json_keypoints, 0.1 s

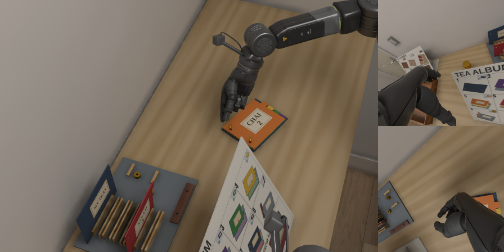R 467 -441 94, 36 80 -49, 16 -57 -81, 3, tips 15 34 124, 16 59 126, 6 43 74, -10 40 66, -21 39 59. L 588 171 318, 0 0 -100, -100 0 0, 96, tips 15 12 123, 21 -106 124, 4 -106 125, -13 -107 122, -28 -104 102. Base. Camera 649 405 1116, -6 -63 -78, -99 13 -2
{"right": {"points": [424.3, -536.5, 152.5, 465.6, -434.5, 103.2, 469.2, -447.4, 84.9], "thumb": [14.8, 33.7, 124.4], "index": [15.6, 59.4, 125.7], "middle": [6.2, 43.4, 73.8], "ring": [-9.7, 39.9, 65.8], "little": [-21.4, 38.7, 59.4]}, "left": {"points": [588.2, 171.1, 437.9, 529.6, 171.0, 318.2, 645.6, 171.1, 317.6], "thumb": [15.1, 12.0, 123.1], "index": [21.1, -105.7, 124.2], "middle": [4.0, -106.2, 125.3], "ring": [-12.5, -106.9, 121.5], "little": [-28.1, -104.4, 102.2]}, "base": [0.0, 0.0, 0.000]}

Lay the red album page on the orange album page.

{"right": {"points": [460.9, -502.8, 158.3, 503.5, -401.4, 109.0, 510.8, -415.3, 92.1], "thumb": [15.6, 33.4, 123.9], "index": [15.2, 59.3, 125.7], "middle": [6.2, 43.3, 73.8], "ring": [-9.8, 39.8, 65.7], "little": [-21.2, 38.7, 59.4]}, "left": {"points": [588.1, 170.9, 437.9, 529.5, 170.8, 318.2, 645.5, 170.9, 317.6]}, "base": [-0.1, 0.3, 0.000]}
